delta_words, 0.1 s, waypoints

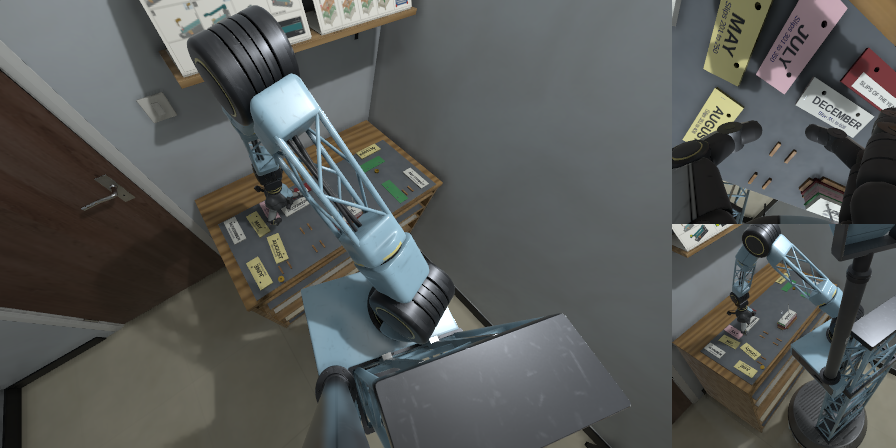R -235 854 549, 1 100 0, 43 -1 90, 54, tips 0 -40 162, 30 122 159, 0 38 164, -30 124 157. Base. Camera 1736, 0 86 50, 100 0 0

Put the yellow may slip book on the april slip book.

R left 89 down 1 near 6 cw 19 close 1t500501499i500503497m500500500r500500500 B500500501
